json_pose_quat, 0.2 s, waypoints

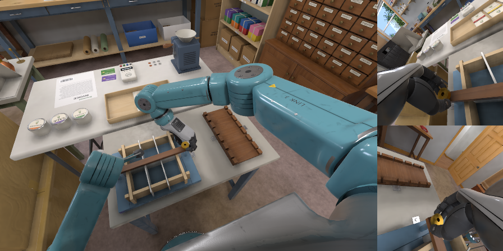R 436 -129 102, -1 -2 -100, -79 -62 2, 21, tips 15 30 124, 23 66 125, 6 66 124. L 430 135 101, 2 1 -100, -86 -51 -2, 21, tips 16 -29 124, 24 -66 125, 6 -64 125. Base. Camera 132 -27 622, 58 -22 -78, -36 -93 0
{"right": {"position": [0.436, -0.129, 0.102], "rotation": [0.011, 0.900, -0.437, -0.001], "gripper": 0.021, "thumb": [0.015, 0.030, 0.124], "index": [0.023, 0.066, 0.125], "middle": [0.006, 0.066, 0.124]}, "left": {"position": [0.430, 0.135, 0.101], "rotation": [0.010, -0.869, 0.495, -0.005], "gripper": 0.021, "thumb": [0.016, -0.029, 0.124], "index": [0.024, -0.066, 0.125], "middle": [0.006, -0.064, 0.125]}, "base": [0.000, 0.000, 0.000]}

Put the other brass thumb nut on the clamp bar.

{"right": {"position": [0.436, -0.129, 0.100], "rotation": [0.011, 0.899, -0.437, -0.001], "gripper": 0.005, "thumb": [0.018, 0.050, 0.117], "index": [0.022, 0.055, 0.122], "middle": [0.006, 0.058, 0.122]}, "left": {"position": [0.430, 0.136, 0.100], "rotation": [0.010, -0.869, 0.495, -0.004], "gripper": 0.006, "thumb": [0.018, -0.045, 0.119], "index": [0.022, -0.057, 0.122], "middle": [0.006, -0.059, 0.123]}}
